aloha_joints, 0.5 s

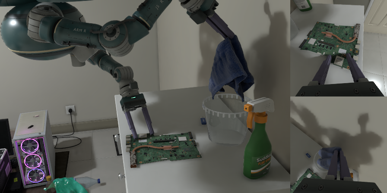R joints 74 37 -28 73 46 -88 159, 552 -308 1301, 71 3 -71, 39 -85 35, 6. L joints 38 -13 -76 61 -139 44 -11, 292 -223 968, 15 -64 -76, -97 -23 0, 50. Torso joints 738. Camera 124 -1236 1512, 16 91 -37, 98 -20 -6
[0.668, -0.220, -1.325, 1.060, -2.424, 0.771, -0.184, 0.62, 1.289, 0.654, -0.490, 1.270, 0.802, -1.531, 2.770, 0.07, 0.738]

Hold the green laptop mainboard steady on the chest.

[0.656, -0.228, -1.341, 1.018, -2.429, 0.778, -0.189, 0.62, 1.284, 0.657, -0.489, 1.284, 0.802, -1.536, 2.779, 0.06, 0.737]
